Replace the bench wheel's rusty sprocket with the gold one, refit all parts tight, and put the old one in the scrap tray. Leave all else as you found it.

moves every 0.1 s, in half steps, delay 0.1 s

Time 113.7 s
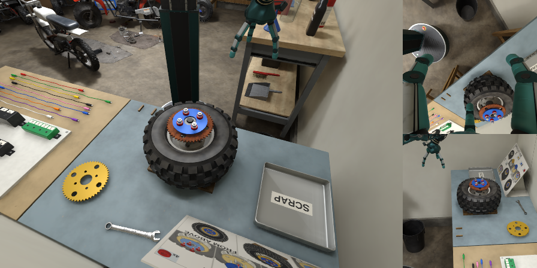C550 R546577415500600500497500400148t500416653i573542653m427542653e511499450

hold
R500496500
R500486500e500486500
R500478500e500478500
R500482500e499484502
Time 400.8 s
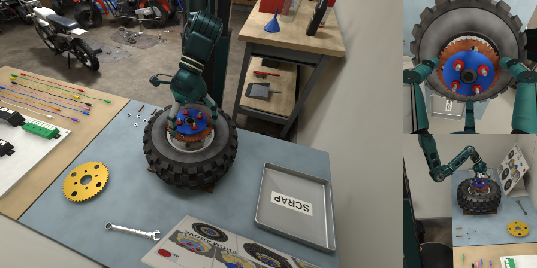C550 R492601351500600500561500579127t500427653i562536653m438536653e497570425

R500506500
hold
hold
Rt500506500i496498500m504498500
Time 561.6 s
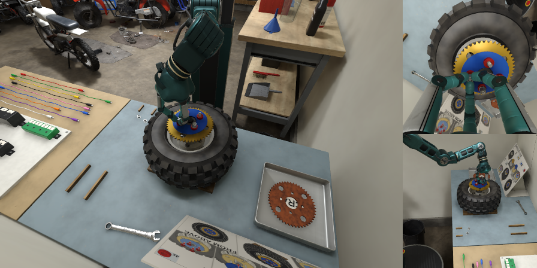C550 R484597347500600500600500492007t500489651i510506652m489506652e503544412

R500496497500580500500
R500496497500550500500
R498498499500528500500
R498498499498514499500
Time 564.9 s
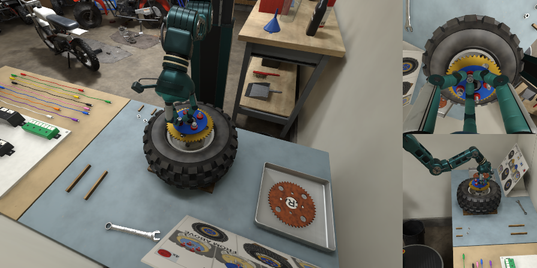C550 R484597347500600500535500594014t500485652i513507653m486508653e498556427

R500500500500506500500t500502500i500500499
R500500500500512500500t500506497i491495495m510494494
R500500500500526500500t500512493i483490488m520489488
R500500500500560500500t500513493i483490489
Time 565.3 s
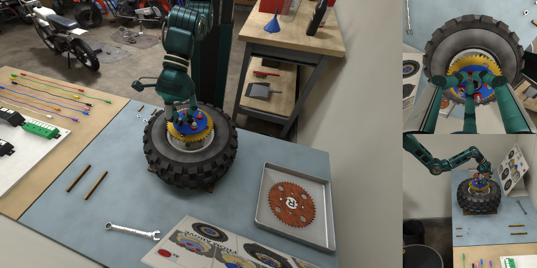C550 R484597347500600500540500592011t500487653i511506652m487507653e498556427

R500500500500592500500
R501498498500606500500t500513493i482490489m519489488
R501498498500608500500t500515491i480489486m521488486
R501498498500608500500t500516490i478487484m523487484
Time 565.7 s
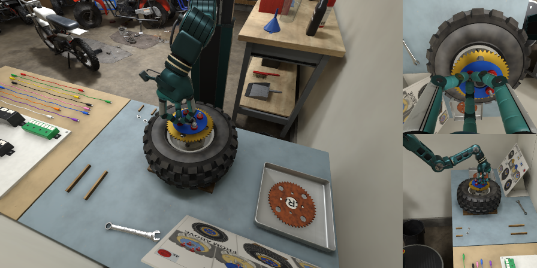C550 R484597347500600500585500552008t500488652i510506652m489506652e502552421

R500498497502610501500t500517490
R500498497502610501500
R500498497500604500500t500516491i477487484
R500496497500580500500
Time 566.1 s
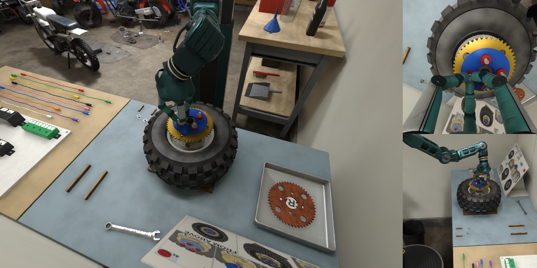C550 R484598347500600500596500472007t500489651i510506652m489506652e502540408

R498496499500552500500
R498496499501528498500
R498496499500514497500
hold
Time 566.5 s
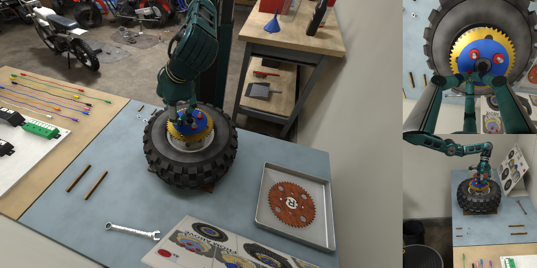C550 R484598347499600500575501434007t500489651i510506652m489506652e501528400

hold
R498498499500496500500t500512493i482490489m518490489
R498498499500490500500t500504498i494496497m506496497
R500498497498480499500t500499500i501500500m499500500
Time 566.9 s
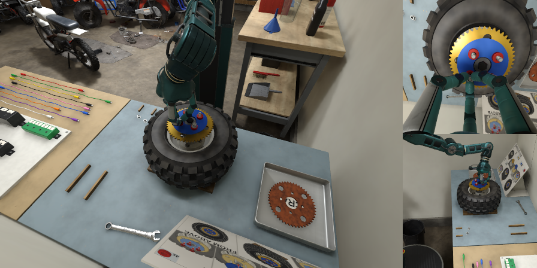C550 R484598347500600500574501433007t500489651i510506652m489506652e500528400

R500498497498464499500t500499500m499501500
R500500500500434500500t500499500i501500499m498501500
R500502500500406500500t500498500i501500499m498501500
R502502501500396500500t500495500i503502499m495503500
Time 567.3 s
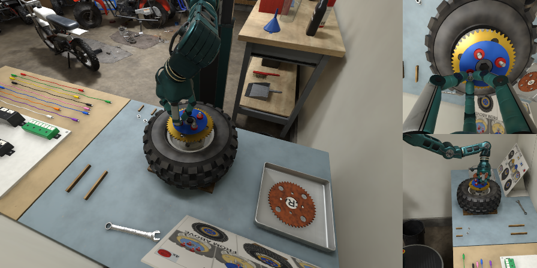C550 R484597347500600500591500458012t500486652i513508653m488507652e502536406

R500502503500394500500t500494500i504502499
R499502502500392500500t500496500
R499500502500394500500i502501500
R499500502499394502500i501500501
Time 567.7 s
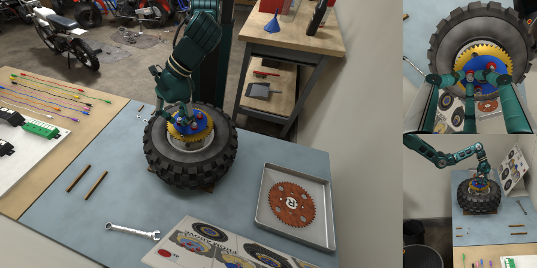C550 R484597347501600500593499537022t500480652i517510652m484509652e502550418

R499502502499398502500
R500500500500422500500
R500500500498450499500
R499502502498472499500
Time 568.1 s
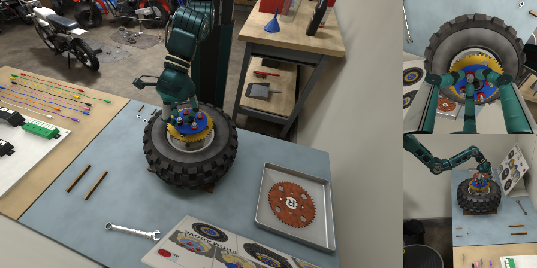C550 R484597347499600500545500589024t500480652i518510652m483510652e499556426

R499502502500486500500
hold
hold
R500498500501502498500t500502500i497499500m502499500
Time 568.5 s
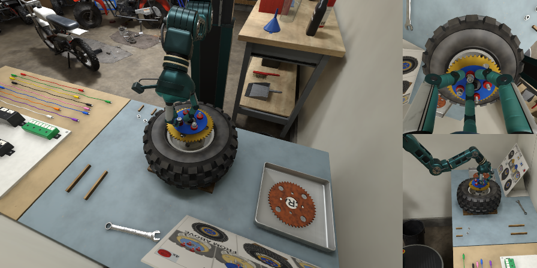C550 R484597347500600500532501595023t500480652i518510653m483510652e498557427

R500500500501504498500t500504500i496497500m504498500
R500500500500506500500i495497500
R502500501500506500500t500504501i495497500m504498501
R502500501500504500500t500504501i495497500m504498501
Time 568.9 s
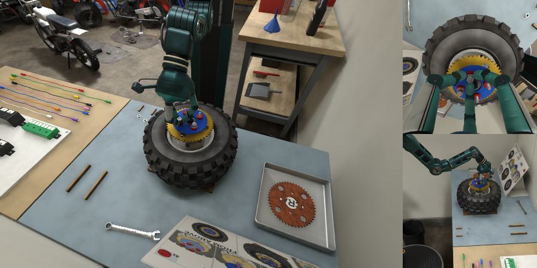C550 R484597347500600500535500594016t500483652i514508653m486508652e498556427

R500500500500506500500t500504500i495497500m505497500
R500500500500512500500t500506499i500500499m501499499
R500500500500524500500t500505498i493496496m508496496
R500502500500558500500t500512494i484491490m517490490
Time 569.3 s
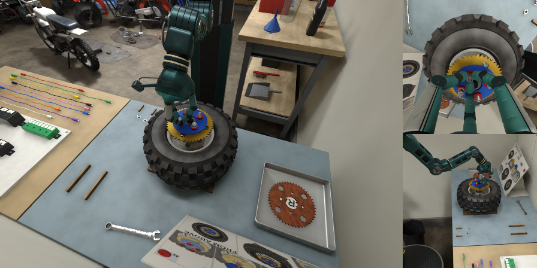C550 R484597347500600500540500591011t500487653i512507654m487507654e498556427

R500502500500592500500t500514492i481489488m520489488
R500500500502606501500t500514492i481489488m520489487
R501500498502610501500t500515491i479488486m522488485
R501500498500610500500t500517490i477487484m524487483
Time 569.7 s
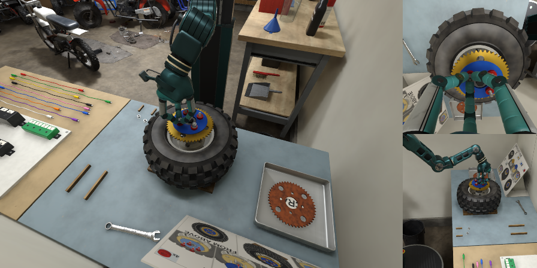C550 R484597347501600500585499552008t500488652i510506652m489506653e502552421

R501498498500610500500t500518490i476486483m524486483
R500498497500608500500
R500498497502604501500
R500498497502580501500
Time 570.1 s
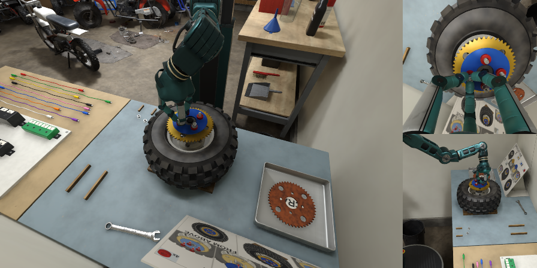C550 R484598347500600500596500472007t500489652i510506652m489506652e502540409

R498498499500550500500
R498498499498528499500
R498498499500516497500
hold
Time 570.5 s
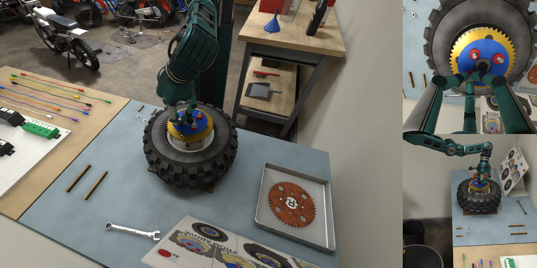C550 R484598347499600500575501434007t500489652i510506652m489506652e501528401

hold
hold
R498498499500496500500t500509496i487493493m513493493
R498498499500490500500t500501500i499500500m501500500
